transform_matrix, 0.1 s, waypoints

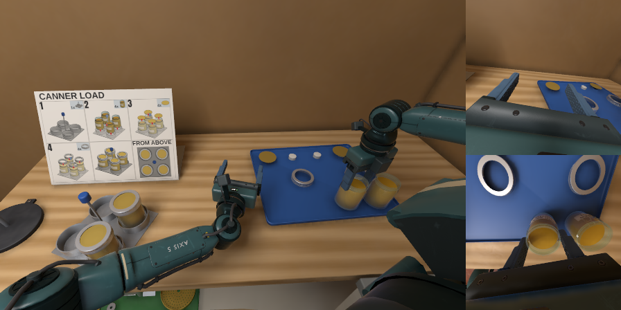R 307 -532 99, -2 -1 -100, -16 -99 1, 61. L 493 -272 112, 76 -65 0, -65 -76 -1, 94. Base. Head -27 40. Camera 105 -40 544, 68 -35 -65, -46 -89 0
right matrix: 0.986 -0.165 -0.019 0.307 -0.165 -0.986 -0.011 -0.532 -0.017 0.014 -1.000 0.099; gripper: 0.061
left matrix: -0.006 -0.649 0.760 0.493 -0.003 -0.760 -0.649 -0.272 1.000 -0.006 0.002 0.112; gripper: 0.094
base: 0.000 0.000 0.000
head: -0.478 0.704

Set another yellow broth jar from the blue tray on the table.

right matrix: 0.984 -0.176 -0.011 0.312 -0.176 -0.984 -0.002 -0.523 -0.010 0.004 -1.000 0.161; gripper: 0.052
left matrix: -0.007 -0.652 0.758 0.492 -0.007 -0.758 -0.652 -0.271 1.000 -0.010 0.001 0.114
base: 0.000 0.000 0.001
head: -0.476 0.704
